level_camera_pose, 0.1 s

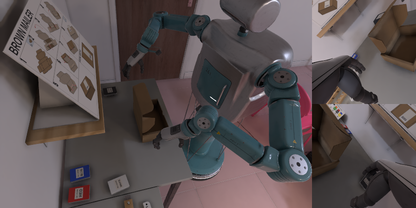R -61 658 824, 5 100 3, -84 5 -54, 74, tips 15 3 124, 21 92 125, 4 92 125. L 112 656 385, 8 100 0, 100 -8 -2, 74, tips 15 -2 125, 21 -92 126, 4 -92 125. Base. Camera 822, 6 73 68, 100 -9 0
R485665456505600503416505446074t500500500i500500500m500500500 L528664346508600500600492498074t500500500i500500500m500500500 B500500500

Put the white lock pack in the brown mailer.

R485664456504600503416505446075 L528664346507600500600493498075 B499532469
